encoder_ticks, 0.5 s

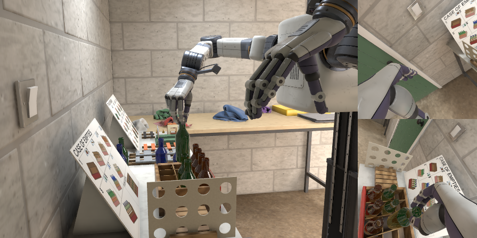R joints 101 61 -110 129 73 -43 23, 441 -134 266, 1 1 -100, 61 79 1, 15, tips 15 31 124, 24 60 125, 7 61 125, -10 43 56, -22 42 51. L joints 110 112 -85 134 -93 78 -157, 349 430 389, 0 0 -100, -100 0 0, 96, tips 15 12 123, 21 -106 124, 4 -106 125, -13 -107 122, -28 -104 102. Torso joints 795. Base. Camera 581 895 467, -12 -97 -19, -99 13 -2
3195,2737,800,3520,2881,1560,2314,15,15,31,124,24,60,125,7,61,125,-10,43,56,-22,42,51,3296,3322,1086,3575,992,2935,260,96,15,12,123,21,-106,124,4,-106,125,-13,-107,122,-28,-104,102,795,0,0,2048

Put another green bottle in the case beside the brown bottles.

3110,2720,771,3491,2768,1617,2350,0,19,55,115,22,47,120,6,51,120,-11,43,56,-22,42,51,3295,3324,1084,3576,990,2932,260,96,15,12,123,21,-106,124,4,-106,125,-13,-107,122,-28,-104,102,796,0,0,2048
